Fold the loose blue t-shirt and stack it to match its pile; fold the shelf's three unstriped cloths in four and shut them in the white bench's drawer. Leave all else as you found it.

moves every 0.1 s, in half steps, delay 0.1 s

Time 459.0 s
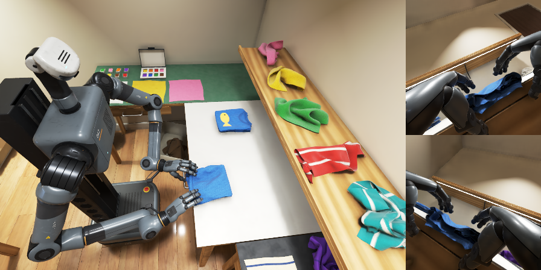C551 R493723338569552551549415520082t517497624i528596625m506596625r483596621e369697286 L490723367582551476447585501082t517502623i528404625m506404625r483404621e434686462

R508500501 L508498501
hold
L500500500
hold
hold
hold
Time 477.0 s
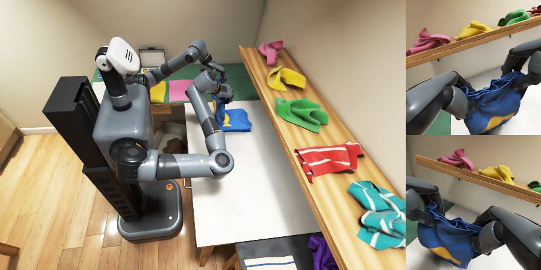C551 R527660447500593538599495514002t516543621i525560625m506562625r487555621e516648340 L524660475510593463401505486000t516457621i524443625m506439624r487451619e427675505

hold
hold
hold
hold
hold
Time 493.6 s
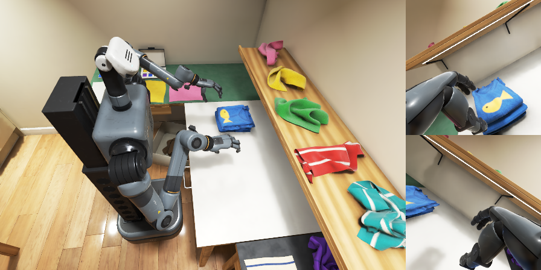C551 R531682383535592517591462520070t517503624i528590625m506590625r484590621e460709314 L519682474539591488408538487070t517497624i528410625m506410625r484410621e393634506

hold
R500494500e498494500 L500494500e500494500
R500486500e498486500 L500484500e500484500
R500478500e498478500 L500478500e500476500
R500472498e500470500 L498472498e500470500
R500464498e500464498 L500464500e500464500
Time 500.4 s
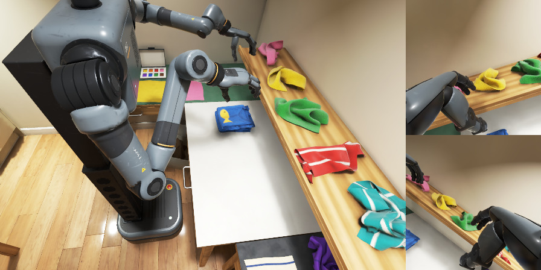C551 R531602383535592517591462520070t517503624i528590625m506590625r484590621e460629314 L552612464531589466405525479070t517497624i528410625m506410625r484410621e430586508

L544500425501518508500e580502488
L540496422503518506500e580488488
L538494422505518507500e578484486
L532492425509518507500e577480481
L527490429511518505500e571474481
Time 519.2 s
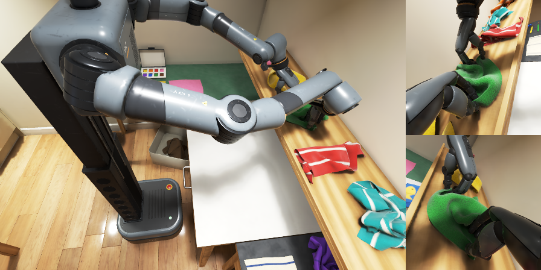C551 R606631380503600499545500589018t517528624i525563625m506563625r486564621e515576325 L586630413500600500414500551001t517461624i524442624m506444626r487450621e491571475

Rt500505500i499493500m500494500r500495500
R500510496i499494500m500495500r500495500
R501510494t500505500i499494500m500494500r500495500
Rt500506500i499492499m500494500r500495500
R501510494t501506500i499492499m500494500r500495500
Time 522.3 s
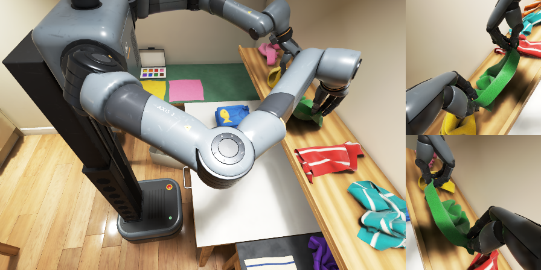C551 R592600367501600501584499555000t515536624i524551625m506554626r487548621e505568293 L580600416500600500402500519001t516461624i524443623m506444626r487450621e489559482

R458450481500518500500 L468450494500490498500
R452446480500514500500 L465446492500492498500
R450446482500514498500 L461446489500494498500
R448450481502514498500 L457450489500494498500
R446458481502514498500 L453458488500494498500
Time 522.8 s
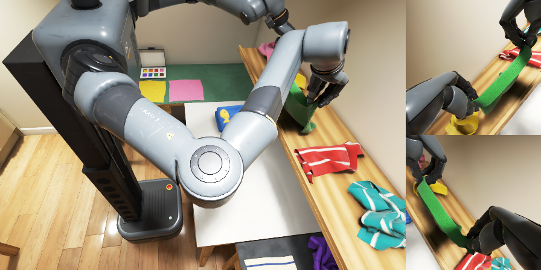C551 R579586362503600502591497541000t514536624i524551625m506554626r487548621e499563283 L570586413503600500401503511000t516460623i524443623m506444626r487450621e486553486

R448468481500514498500 L453466488500494498500e489476511
R450478482500512498500e468478470 L455480488500494498500e489480511
R450490484500508500500 L455490488500494498500e491494511
R450496484500504500500t508540479 L455494488e490502513
R452498484500502498500 L455500488e491498511
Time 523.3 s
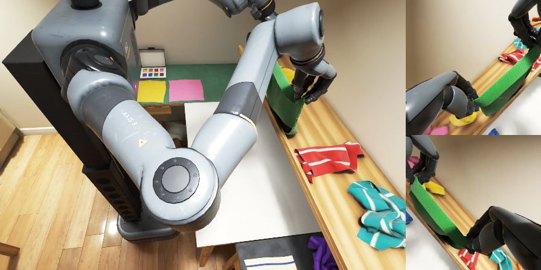C551 R565581356505600502595494532000t514536624i524551625m506554626r487548621e489558274 L558580410506600500400506506000t515460623i524443623m506444627r487450621e483550489

R451500486 L453502488500500500500
R453500486500500500500 L453500486498500498500
R453500486 L453500488
R455500486 L455500488500500500500
R459500489500500500500 L459500489
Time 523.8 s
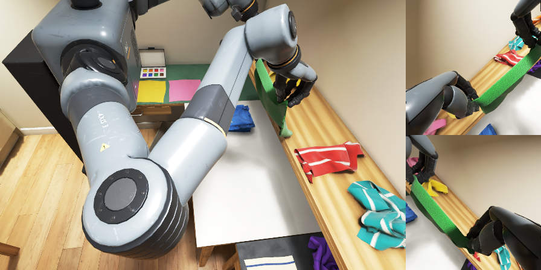C551 R552581352507600502595493532000t514536624i524551625m506554626r487548621e478552267 L545580406507600499400507506000t515460623i524443623m506444627r487450621e480550491

R463500489500500498500 L461500489500500500500
R467500490 L463500489500500498500
R471500492 L469498492
R482500496 L482498496
L494500499
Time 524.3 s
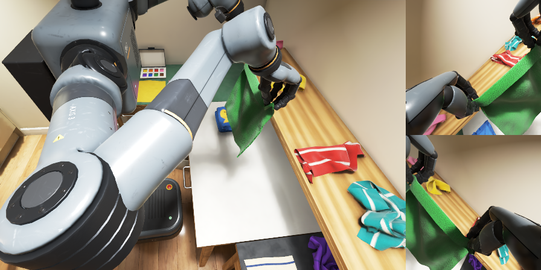C551 R543581350508600503595492531000t514536624i524551625m506554626r487548621e468545264 L536580403509600500401509505000t515460623i524443623m506444627r487450621e480550492

hold
hold
hold
hold
R498498498
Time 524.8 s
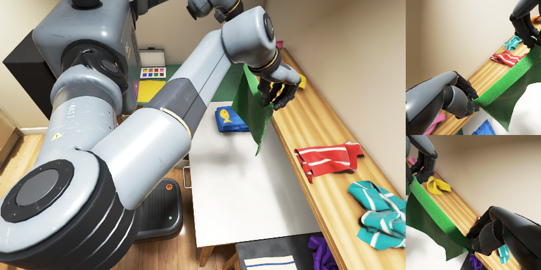C551 R544581350508600503595492531000t514536624i524551625m506554626r487548621e468545264 L537580403508600499401508506000t515460623i524443623m506444627r487450621e480550492

hold
R500498498
hold
hold
hold
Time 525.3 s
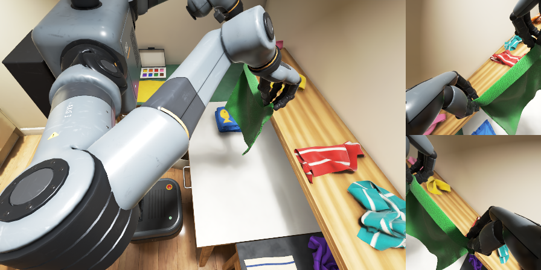C551 R544580350508600503595492531000t514536624i524551625m506554626r487548621e467544264 L537580403508600499401508506000t515460623i524443623m506444627r487450621e480550492

hold
B499500500
B492500500
B478500500
B464500501
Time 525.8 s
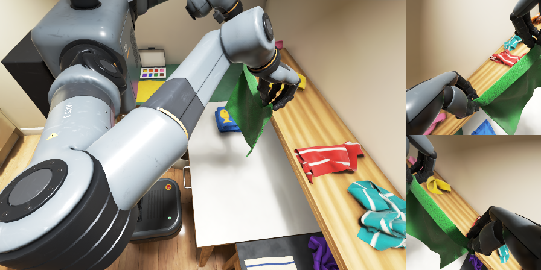C551 R542581349507600502595493531000t514536624i524551625m506554626r487548621e463544263 L534581403508600499400508506000t515460623i524443623m506444627r487450621e475550491

B453500501
B445500501
B443500500
B447500501
B454500501
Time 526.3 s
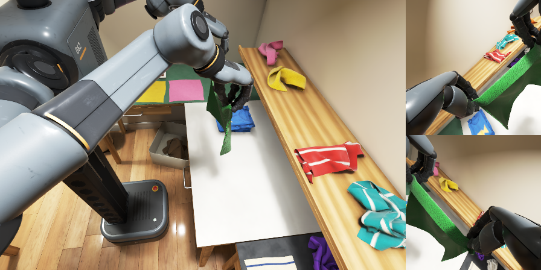C551 R509579345508600503594491532000t514536624i524551625m506554626r487548621e435544259 L502579399509600500401509505000t515460623i524443623m506444627r487450621e447550487

B465500501
B479500500
hold
hold
hold
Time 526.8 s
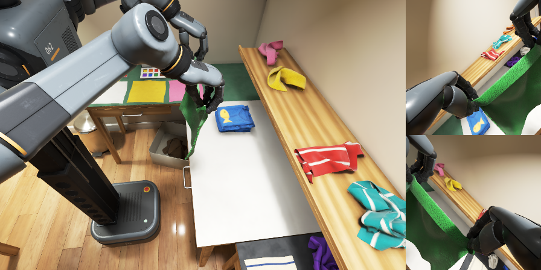C551 R500580344508600503594492532000t514536624i524551625m506554626r487548621e425544258 L493580398509600500401509505000t515460623i524443623m506444627r487450621e436550486

hold
hold
hold
hold
R500506500e500506500 L500506500e500506500
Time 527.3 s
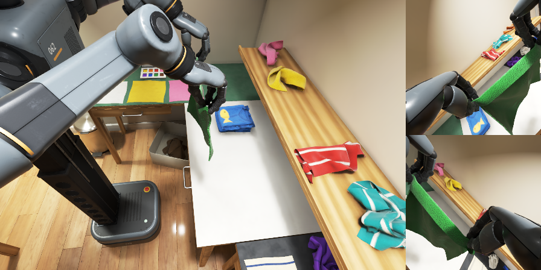C551 R501580344508600503594492532000t514536624i524551625m506554626r487548621e425544258 L493580398509600500401509505000t515460623i524443623m506444627r487450621e437550486

R504518501e500518500 L504518501e500518500
R504530501e500528500 L504530501e500528500
R502536500e500536500 L502536500e500536500
R498544500e500542500 L498544500e500544500
R496552499e498544500 L496552501e500548502
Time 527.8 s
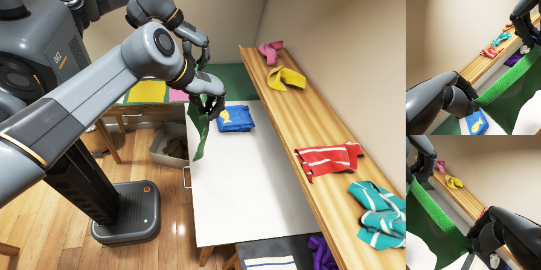C551 R501589344507600503595492532000t514536624i524551625m506554626r487548621e425553258 L494589398508600500400508505000t515460623i524443623m506444627r487450621e437558486

R498548500e498542500 L498548502e500544502
R500544500e500542500 L500544502e500542500
R502538500e500540500 L502540500e500540500
R500542500e500542500 L500542500e500542500
R500540500e500540500 L500540500e500540500
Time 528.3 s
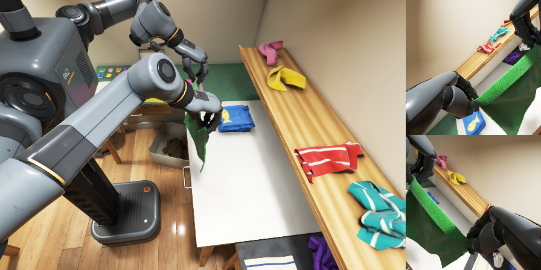C551 R501602344508600503595492532000t514536624i524551625m506554626r487548621e425564258 L494602398508600499400508505000t515460623i524443623m506444627r487450621e437570486

R498540500e500540500 L498540500e500540500
R498538500e498538500 L500538502e500538500
R500538500e500538500 L500538502e500540500
R500536500e500538500 L500536500e500538500
R500536500e500538500 L500536500e500538500
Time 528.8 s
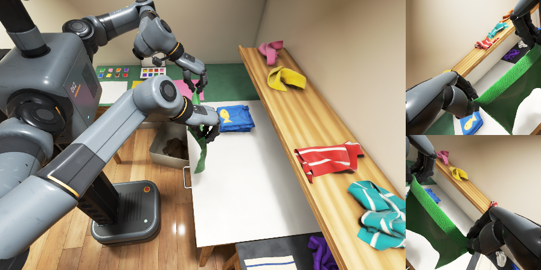C551 R501613344508600503594492532000t514536624i524551625m506554626r487548621e425575258 L494613398508600499400508505000t515460623i524443623m506444627r487450621e437581486

R500538500e500538500 L500538500e500538500
R500538500e500538500 L500538500e500538500
R500538500e498540500 L500538500e500538500
R500540500e498542500 L500540500e500542500
R500542500e500544500 L498542502e500544500
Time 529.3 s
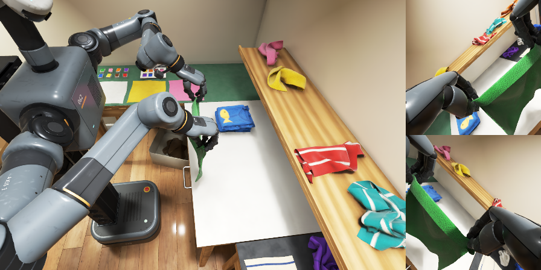C551 R501624344508600503594492532000t514536624i524551625m506554626r487548621e425586258 L494624398508600500400508505000t515460623i524443623m506444627r487450621e437592486

R498538500e500542500 L498538502e500542500
R498528500e500536500 L500528500e500534500
R500518500e500526500 L500518500e500522498
R500508500
hold
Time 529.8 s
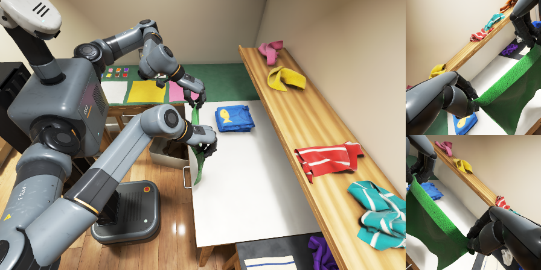C551 R501630344508600503594492532000t514536624i524551625m506554626r487548621e425595258 L494630398508600500400508505000t515460623i524443623m506444627r487450621e437600486

hold
hold
hold
hold
R498512504500500502500e510516501 L497514506500500502500
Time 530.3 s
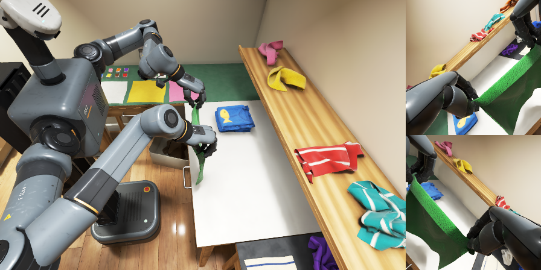C551 R501630344508600503594492532000t514536624i524551625m506554626r487548621e425594258 L494630398508600500400508505000t515460623i524443623m506444627r487450621e437600486

R493526511499500504500e524548501 L493526511499500504500
R492532515499500504500e532570504 L492532513499500506500
R494534513499500504500 L494536515499500506500
R494536515497500506500 L494538515501500506500
R492536517497500506500 L492538515501500506500
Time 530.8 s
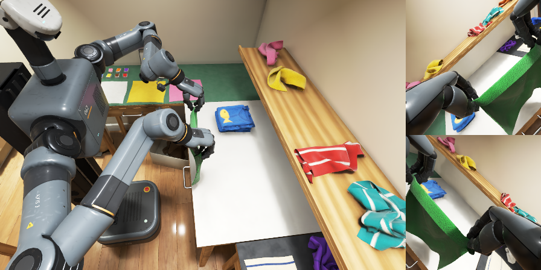C551 R499639348503600501595497532000t514536624i524551625m506554626r487548621e432607259 L492639401503600499400504505000t515460623i524443623m506444627r487450621e434603489

R494538517499500506500e525556513 L494538515499500506500
R496540516499500508500e524560515 L496538516499500508500
R498540516497500508500e521538513 L498540516499502508500
R498540516497500506500 L500540516501500508500
R498538514499500508500 L498538514501500508500i499518492
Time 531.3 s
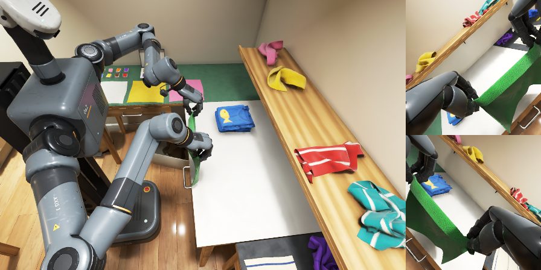C551 R498650352497600500595503532000t514536624i524551625m506554626r487548621e438618263 L491650405496600499400497506000t515460623i524443623m506444627r487450621e431607492

R500536512499500508500 L500538512499500508500
R509534511 L509536511499500506500
R521534513500500502500 L521532513
R537534513499500504500 L534532514500500502500
R549532514499500504500 L549532514499500504500
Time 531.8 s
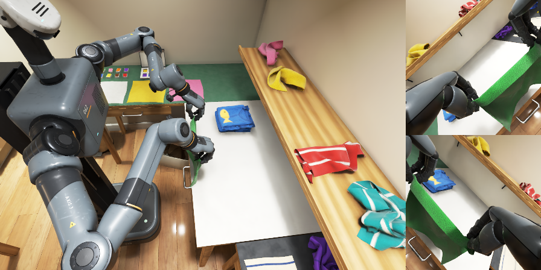C551 R502660356492600499594508532000t514536624i524551625m506554626r487548621e443625267 L495659409492600499401492506000t515461624i524443623m506444627r487450621e430611492

R555530513 L557532513
R557528511500500502500 L557530511500500502500
R555528509500500502500 L553528509e518508484
R552528507 L550526506498500502500
R550526504500500500500 L550524506
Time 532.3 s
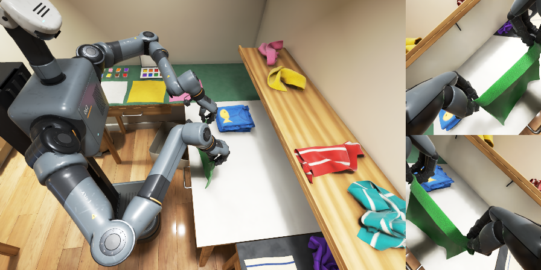C551 R517668359489599498594511532000t514536624i524551625m506554626r487548621e450631276 L510668412489599499401489506000t515461624i524443623m506444626r487450621e435615488

R550524504500500502500 L550524506500500500500
R550524506 L552526507500500502500
R552526507 L552526507
R550524504500500500500 L549524508
R548526504500500502500 L548524506500500500500
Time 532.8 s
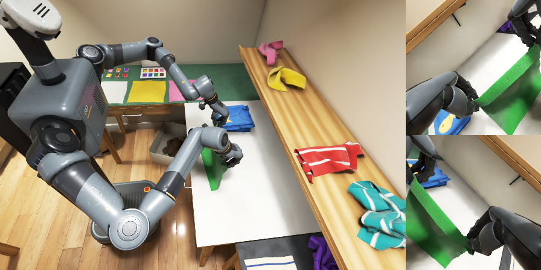C551 R531675361487599498594513532000t514536624i524551625m506554626r487548621e456634284 L524675414487599498401487506000t515461624i524443623m506444626r487450621e441619481

R546526506 L546526506
R544526506500500500500e519500529 L546526506500500502500
R544526506500500502500 L544526506
R542528505 L542526505
R538528505 L538528505500500500500
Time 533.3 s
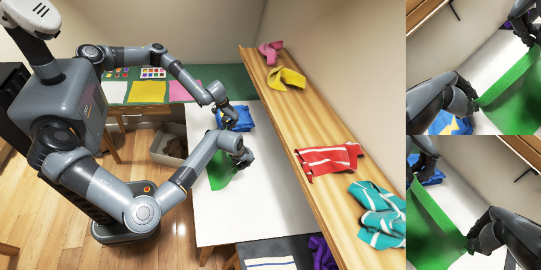C551 R543683362485599497593515532000t514536624i524551625m506554626r487548621e462634293 L536683415485599498401485506000t515461624i524444623m506444626r487450621e446622473

R538526503 L538526505e516506470
R536526503500500500500 L536524505500500500500e516506468
R534526504500500502500 L534524504e518506466
R532524504 L531524506500498500500e516510466
R530524504 L530522506500498502500e513510465
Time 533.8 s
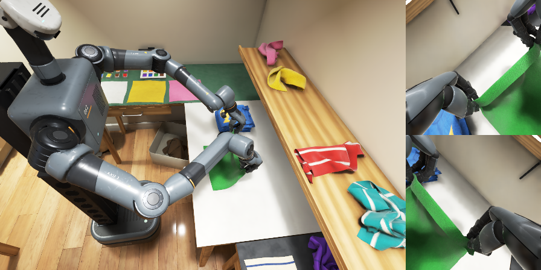C551 R553690364483599497593517532000t514536624i524551625m506554626r487548621e465635303 L546690417484599498401484506000t515461624i524444623m506444626r487450621e451624464

R528520504500500500500 L528522504
R524520503 L526520503
R522520503 L524516503
R520516503500500500500 L520514503
R510508501 L512508502
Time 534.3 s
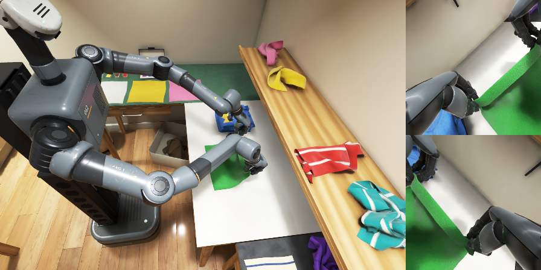C551 R560695365483598497593517532000t514536624i524551625m506554626r487548621e468635312 L553695418483598498402483506000t515461624i524444623m506444626r487450621e454627454

R502502500 L502502500500500500500
hold
L498500500
hold
hold
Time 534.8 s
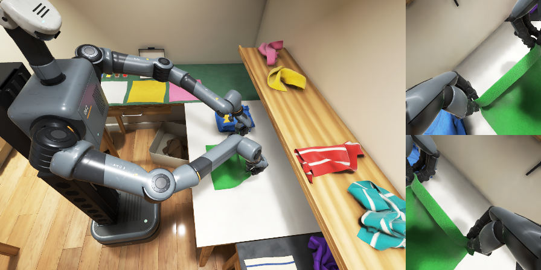C551 R560696365483599497593517532000t514536624i524551625m506554626r487548621e468636313 L553696418483599498402483506000t515461624i524444623m506444626r487450621e454627453

hold
R500500500
hold
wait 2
R492500499500500498500 L490500501500500498500
R482500498501500494500 L480500499501500494500
